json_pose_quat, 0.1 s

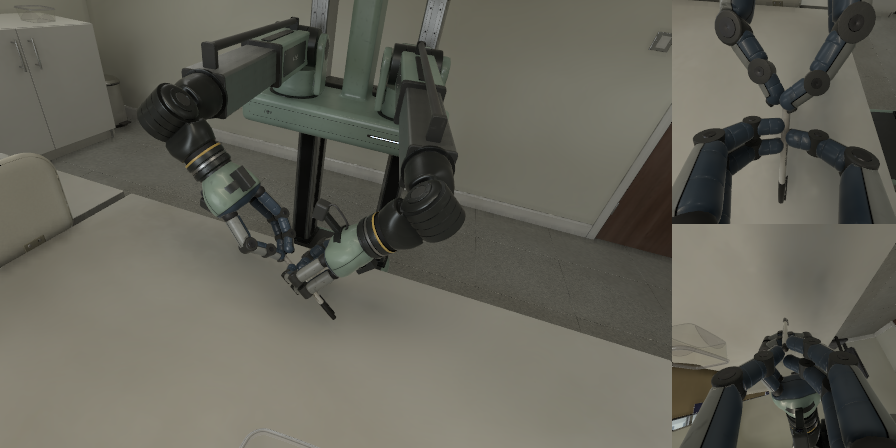R 702 94 150, 0 71 -71, -99 11 11, 0, tips 0 -8 146, 12 11 147, -12 6 147. L 700 122 110, 0 -71 -71, -100 0 0, 1, tips 0 10 129, 12 -8 131, -12 -8 132. Camera 1103 271 502, -81 -19 -56, -31 94 13
{"right": {"position": [0.702, 0.094, 0.150], "rotation": [0.248, -0.599, 0.704, 0.291], "gripper": 0.000, "thumb": [0.000, -0.008, 0.146], "index": [0.012, 0.011, 0.147], "middle": [-0.012, 0.006, 0.147]}, "left": {"position": [0.700, 0.122, 0.110], "rotation": [0.272, 0.654, -0.653, 0.270], "gripper": 0.001, "thumb": [0.000, 0.010, 0.129], "index": [0.012, -0.008, 0.131], "middle": [-0.012, -0.008, 0.132]}}

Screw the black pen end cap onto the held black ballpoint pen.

{"right": {"thumb": [0.000, -0.004, 0.143], "index": [0.012, 0.004, 0.145], "middle": [-0.012, 0.004, 0.145]}, "left": {"position": [0.701, 0.122, 0.110], "gripper": 0.000, "thumb": [0.000, -0.003, 0.120], "index": [0.012, 0.004, 0.124], "middle": [-0.012, 0.004, 0.125]}}
